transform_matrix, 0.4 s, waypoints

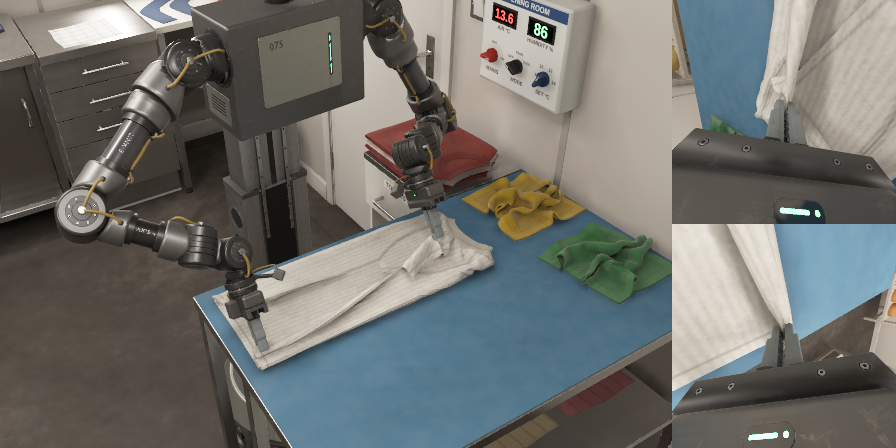R 428 -330 862, 53 -4 -85, 84 -6 53, 5. L 401 190 910, 55 -3 -84, -83 6 -55, 3. Base. Camera 1455 -795 1959, -68 45 -58, 57 82 -4
right matrix: 0.071 0.845 0.531 0.428 0.997 -0.061 -0.038 -0.330 0.000 0.532 -0.847 0.862; gripper: 0.005
left matrix: -0.065 -0.834 0.548 0.401 -0.998 0.059 -0.030 0.190 -0.008 -0.549 -0.836 0.910; gripper: 0.003
base: 0.000 0.000 0.000

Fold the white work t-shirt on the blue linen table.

right matrix: 0.071 0.824 0.563 0.424 0.997 -0.058 -0.040 -0.330 0.000 0.564 -0.826 0.857; gripper: 0.007
left matrix: -0.071 -0.835 0.546 0.377 -0.997 0.059 -0.039 0.187 0.000 -0.548 -0.837 0.890; gripper: 0.001
